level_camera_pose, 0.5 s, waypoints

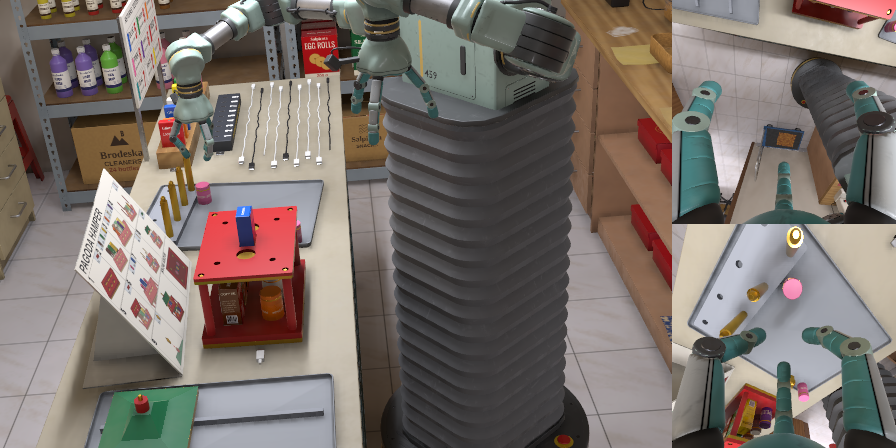R -412 955 2131, 0 100 0, 99 0 12, 48, tips 0 -32 146, 28 16 146, -28 16 146. L 37 659 1554, 0 100 0, -65 0 76, 142, tips 0 82 147, 71 -41 147, -71 -41 147. Base. Camera 1124, -4 49 87, 100 8 0
R397739783500600500599500512048t500500500i500500500m500500500 L509665639500600500435500576142t500500500i500500500m500500500 B500500500

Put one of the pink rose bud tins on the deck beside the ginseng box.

R392761796501600500600499498048 L509665638
